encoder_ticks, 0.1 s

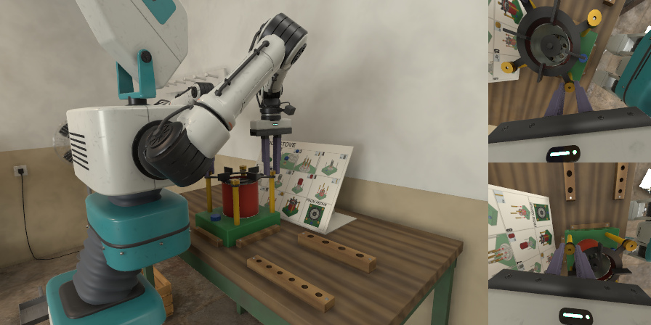R joints 134 8 -129 84 -41 72 155, 468 -46 197, 0 0 -100, -98 21 0, 26. L joints 102 34 -76 122 110 -102 -152, 320 106 196, 0 0 -100, -90 -44 0, 24. Torso joints 320. Base. Camera -178 -694 398, 62 76 -18, 77 -64 -3
3575,2140,585,3008,1585,2871,3810,26,3213,2434,1185,3441,3303,889,320,24,320,0,0,2048

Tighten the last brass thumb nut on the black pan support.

3575,2140,586,3008,1585,2871,3810,41,3213,2434,1185,3441,3303,889,320,34,320,0,0,2048
